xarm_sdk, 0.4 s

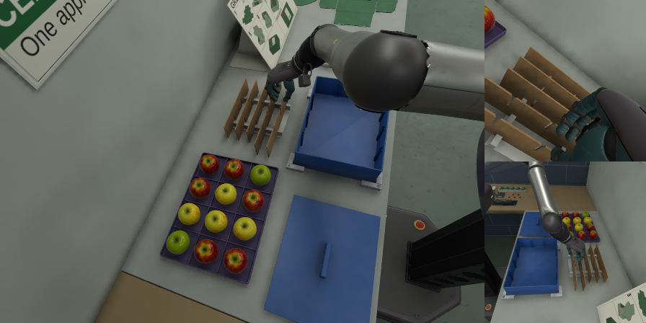R 610 -196 117, -1 0 -100, 100 1 -1, 16, tips 15 31 124, 21 62 125, 4 63 125, -12 62 122, -28 65 109. Base. Camera 451 376 770, 27 -42 -87, -94 -33 -13
arm.set_servo_cartesian([609.9, -195.7, 116.9, -179.1, -0.1, 90.3])
arm.set_gripper_position(142)
arm.move_thumb(15.1, 31.4, 124.2)
arm.move_index(21.0, 62.4, 125.1)
arm.move_middle(4.1, 62.6, 125.1)
arm.move_ring(-12.4, 62.3, 121.9)
arm.move_little(-27.9, 65.0, 109.2)
base.move(0.0, 0.0, 0.0)

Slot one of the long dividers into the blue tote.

arm.set_servo_cartesian([615.8, -206.6, 95.6, -179.5, 0.1, 90.2])
arm.move_thumb(14.7, 31.6, 123.7)
arm.move_index(21.0, 62.5, 125.1)
arm.move_middle(4.1, 62.6, 125.0)
arm.move_ring(-12.5, 62.2, 121.9)
arm.move_little(-27.8, 64.9, 109.2)
